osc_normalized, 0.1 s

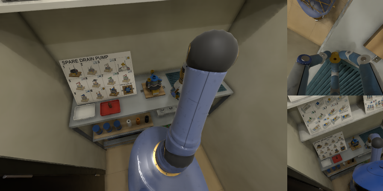R 397 -168 55, 0 0 -100, 100 10 0, 19, tips 0 -18 146, 16 9 146, -15 8 146. Base. Head -11 55. Camera 11 137 674, 57 -11 -82, -18 -98 0

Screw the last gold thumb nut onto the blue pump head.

[0.006, 0.008, 0.108, 0.002, -0.009, 0.306, 0.93, 0.000, 0.000, 0.000, 0.000, 0.000, 0.000, 0.000, 0.000, 0.000, 0.000, 0.000, 0.000, 0.000, 0.000]
